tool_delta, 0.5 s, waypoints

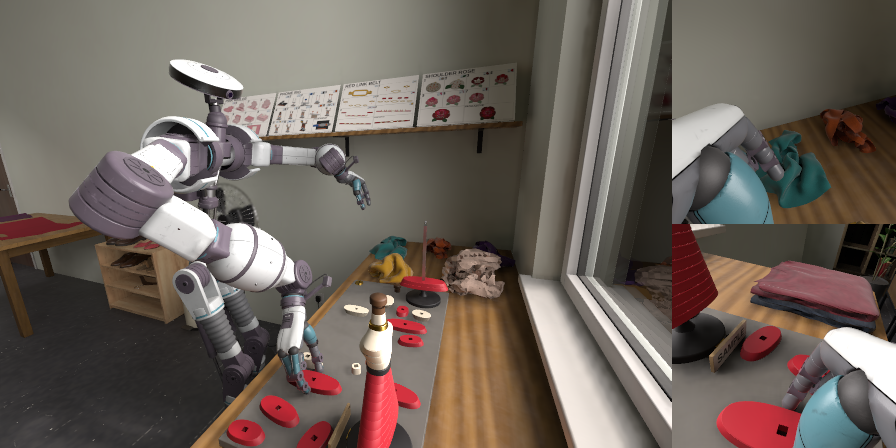R -80 539 632, 35 92 -15, -39 0 -92, 31, tips 21 22 153, 22 92 155, 9 54 93. L 121 255 1354, 36 92 -14, -37 0 -93, 43, tips 22 -14 153, 22 -101 155, 9 -54 93. Base. Camera 1378, -1 25 97, 100 4 0

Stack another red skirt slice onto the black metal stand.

R499501502499500501483t501518497i502482497m500500495 L500500500500500499499t500500500i500500500m500500500 B499500500
